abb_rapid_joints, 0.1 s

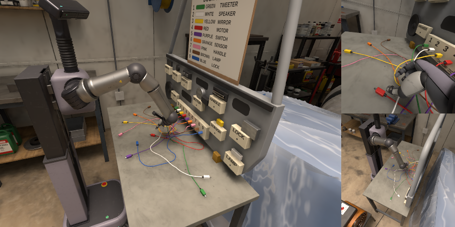R joints 117 13 -3 87 56 -58 -95, 465 -102 79, -46 36 -82, 62 78 0, 16, tips 12 19 105, 13 59 105, 5 36 63, -9 34 56. Torso joints 807. Base. Camera 177 -981 673, 34 81 -48, 93 -37 3
MoveAbsJ [117.0,12.6,-3.1,87.1,56.1,-58.2,-95.2], vmax, fine, tool0;
g_MoveTo 15.9;
Set_thumb [12.5,19.3,104.7];
Set_index [12.7,59.3,105.4];
Set_middle [5.2,36.4,62.5];
Set_ring [-8.6,33.8,55.6];
Set_torso [806.9];
Set_base [0.0,0.0,0.0];

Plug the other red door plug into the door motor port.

MoveAbsJ [110.2,14.9,-2.9,83.1,57.6,-60.6,-96.0], vmax, fine, tool0;
g_MoveTo 16.0;
Set_thumb [13.0,19.1,105.0];
Set_index [12.6,59.7,105.7];
Set_middle [5.2,36.4,62.6];
Set_ring [-7.8,33.8,54.9];
Set_base [0.2,0.0,0.0];
